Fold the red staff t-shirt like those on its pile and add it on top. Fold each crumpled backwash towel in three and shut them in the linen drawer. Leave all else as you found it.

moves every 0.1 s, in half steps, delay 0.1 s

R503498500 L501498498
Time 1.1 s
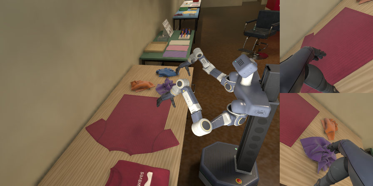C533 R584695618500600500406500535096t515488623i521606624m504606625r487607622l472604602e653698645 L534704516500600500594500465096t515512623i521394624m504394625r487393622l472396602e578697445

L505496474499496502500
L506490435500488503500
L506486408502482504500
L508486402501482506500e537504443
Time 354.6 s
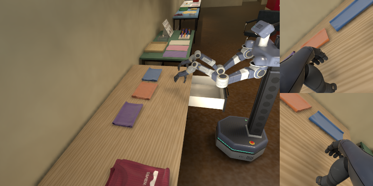C533 R600727705485599505405484529069t515505624i521589625m504588625r487589622l472591609e697724684 L581727645485599505594516471069t515495624i521411626m504411625r488411622l473411609e652687562

B550474500
B552473501
B553472501
B552473501
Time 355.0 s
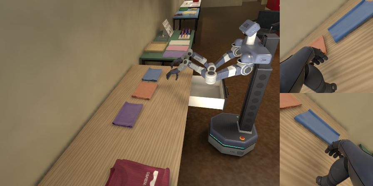C533 R582727722485599505405484528069t515505624i521589625m504588625r487589622l472591609e680724701 L563727662485599505594516471069t515495624i521411626m504411625r488411622l473411609e635687579

B550474500
B547475500
B543477501
B538480501
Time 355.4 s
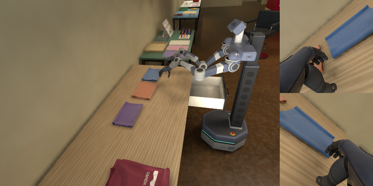C533 R564727740485599505405484528069t515505624i521589625m504588625r487589622l472591609e662724719 L546727679485599505594516471069t515495624i521411626m504411625r488411622l473411609e617687597

B532484500
B525487500
B517491500
B509495500
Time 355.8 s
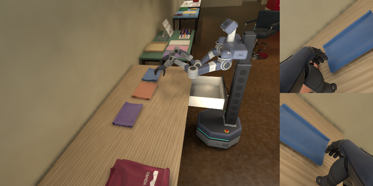C533 R554727750485599505405485528069t515505624i521589625m504588625r487589622l472591609e651724730 L535727690485599504594515471069t515495624i521411626m504411625r488411622l473411609e605687608

hold
hold
hold
hold
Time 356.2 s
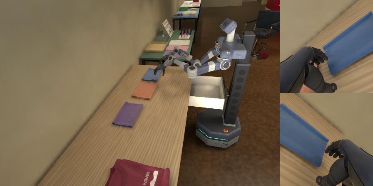C533 R553726751485599505405484528069t515505624i521589625m504588625r487589622l472591609e649724732 L535726690485599505594516471069t515495624i521411626m504411625r488411622l473411609e604687610

hold
hold
hold
hold
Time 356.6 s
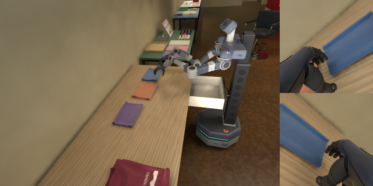C533 R553727751485599505405484528069t515505624i521589625m504588625r487589622l472591609e649724732 L534727691485599505594516471069t515495624i521411626m504411625r488411622l473411609e604687610

Re497496488
Re492494467
Re490490453
Re489486447
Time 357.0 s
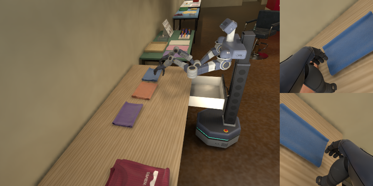C533 R553726751485599504405484528069t515505624i521589625m504588625r487589622l472591609e648724729 L535727691485599505594516471069t515495624i521411626m504411625r488411622l473411609e604687610

Re489482447
Re489480447
R502498501e490476450
Re491470451
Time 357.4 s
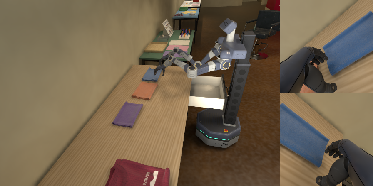C533 R553727751485599504405484528069t515505624i521589625m504588625r487589622l472591609e646721717 L535727691485599505594516471069t515495624i521411626m504411625r488411622l473411609e604687610

Re491466451
Re490464453
Re491460456
Re491454458
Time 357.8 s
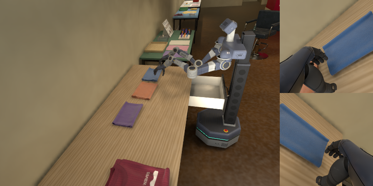C533 R553727751485599504405484528069t515505624i521589625m504588625r487589622l472591609e644714706 L535727690485599505594516471069t515495624i521411626m504411625r488411622l473411609e604687610

Re493452462
Re493450465
Re494446468
Re493442472
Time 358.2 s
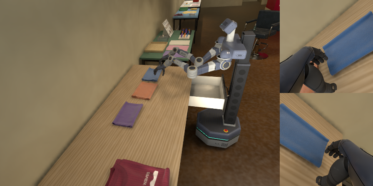C533 R553727751485599504405484528069t515505624i521589625m504588625r487589622l472591609e643703697 L535727690485599505594516471069t515495624i521411626m504411625r488411622l473411609e604687610

Re494442478
hold
hold
hold
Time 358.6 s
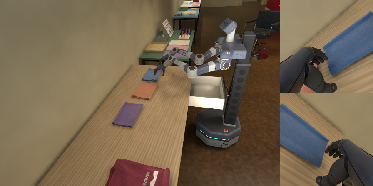C533 R553726751485599505405484528069t515505624i521589625m504588625r487589622l472591609e642693692 L535727690485599505594516471069t515495624i521411626m504411625r488411622l473411609e604687610

R488512506 L488512506498500499500
R473524510500502497500 L473524510500500497500
R468530513498502496500 L466530512500500497500
R468530513498500496500e483494540 L466528512498500496500
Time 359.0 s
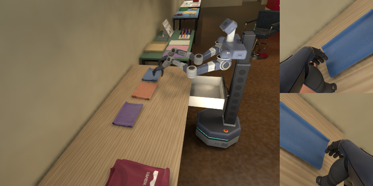C533 R549730752487599504405486529069t515505624i521589625m504588625r487589622l472591609e641694695 L530730692487599504595514471069t515495624i521411626m504411625r488411622l473411609e603688613

R470528510498500496500e485496541 L467526511
R471524509e486504542 L470524510500500497500
R482524507498502499500e491506533 L481524506
R491522506 L492522504
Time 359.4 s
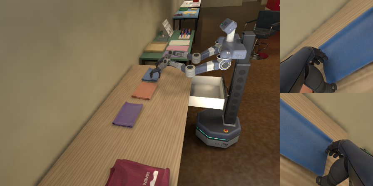C533 R542736754489599503405489529069t515505624i521589625m504588625r487589622l472591609e638693703 L523736694490599503595511471069t515495624i521411626m504411625r488410622l473411609e602689621

R496520502501500498500 L496520502498500499500
R497518500501500498500 L497518500
R499516502 L499516502
R502514501 L502514501
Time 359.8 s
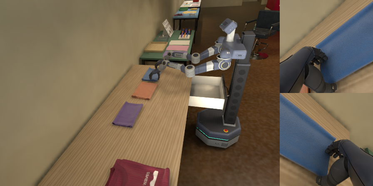C533 R540741755491600503405490530069t515505624i521589625m504588625r487589622l472591609e637695707 L522741694491600503595509471069t515495624i521411626m504411625r488410622l473411609e603691624

R503512500 L503512500
R503512500 L503510500
L503508500
hold
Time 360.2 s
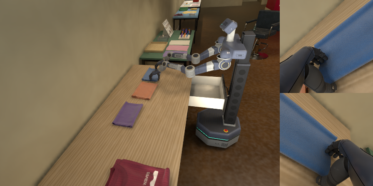C533 R540743755490599504405490530069t515505624i521589625m504588625r487589622l472591609e637696707 L521743695490599503595510471069t515495624i521411626m504411625r488410622l473411609e603693625

Rm500501500
Rm500501500
R503502500m500501501
R507486500
R510468500 Li500501499
R510458500 Lt501499501
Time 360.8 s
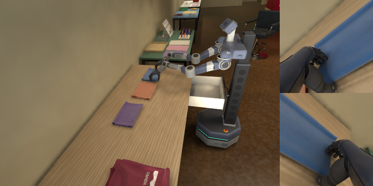C533 R541742755491599503405490530070t515505624i521589625m504589625r487589622l472591609e637696707 L521743695490599503595510471070t515496624i521411626m504411625r488410622l473411609e603693625

R512454501
R512454501 Lm500500501
R510456500e498474493
R510456500 Li500500501
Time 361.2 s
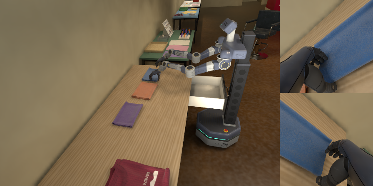C533 R543733755491600503405490530070t515505624i521589625m504589626r487589622l472591609e637693704 L521743695490599503595510471069t515496625i521411625m504411625r488410622l473411609e603693625

R510458500499500502500
R508474503
hold
hold
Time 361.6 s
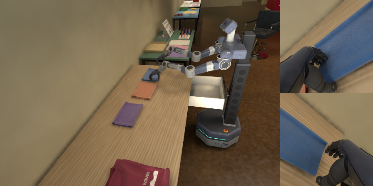C533 R544725755490599503405489530070t515505624i521589625m504589626r487589622l472591609e637688703 L521743695490599503595510471069t515495625i521411625m504411626r488410622l473411609e603693625

Li499500500
Lt501499499m500499500
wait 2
R502496504
R501492508500500503500
R499486514501502506500e496506512 Lt499500500i501500500
